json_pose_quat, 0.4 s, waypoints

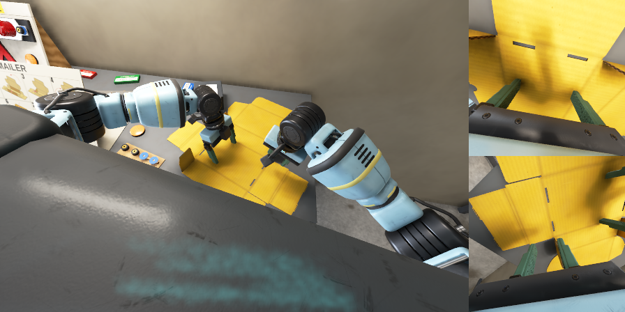R 464 16 86, 20 12 -97, 22 96 17, 41. L 479 203 17, -6 -25 -97, 97 -25 0, 100. Base. Head 21 56. Camera 108 24 586, 52 20 -83, 35 -94 0
{"right": {"position": [0.464, 0.016, 0.086], "rotation": [0.093, 0.120, 0.986, 0.073], "gripper": 0.041}, "left": {"position": [0.479, 0.203, 0.017], "rotation": [0.079, 0.784, 0.607, -0.101], "gripper": 0.100}, "base": [0.000, 0.000, 0.000], "head": [0.361, 0.979]}

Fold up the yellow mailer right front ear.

{"right": {"position": [0.370, 0.014, 0.057], "rotation": [0.087, 0.118, 0.988, 0.048]}, "left": {"position": [0.478, 0.203, 0.001], "rotation": [0.084, 0.781, 0.610, -0.100]}, "head": [0.368, 0.974]}
